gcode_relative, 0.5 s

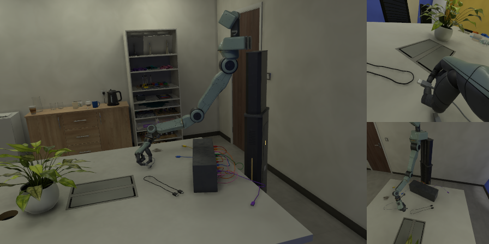R 544 421 804, -31 18 -93, 49 87 1, 3, tips 22 39 128, 24 69 131, 8 54 76, -14 52 68. Base. Camera -530 1866 1574, 45 -85 -26, -89 -45 -5

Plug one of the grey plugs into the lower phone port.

G91 G1 X0.3 Y0.3 Z45.8 A0.0 B0.0 C0.0 S0.0
